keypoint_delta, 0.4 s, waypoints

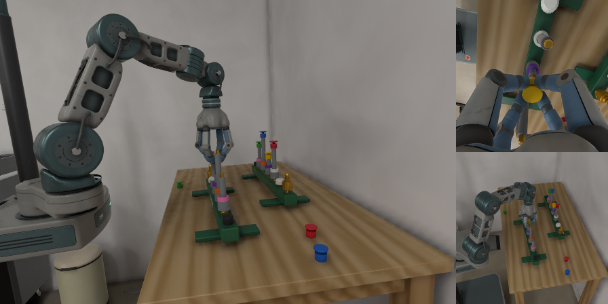R -52 146 812, 0 100 0, 93 0 -37, 18, tips 0 -18 156, 19 0 156, 0 19 157, -19 0 156. Base. Camera 1150, -1 16 99, 100 6 0

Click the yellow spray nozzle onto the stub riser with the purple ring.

R502533499513500495486500506t500527482i459500467m500457465r541500467 B500500500
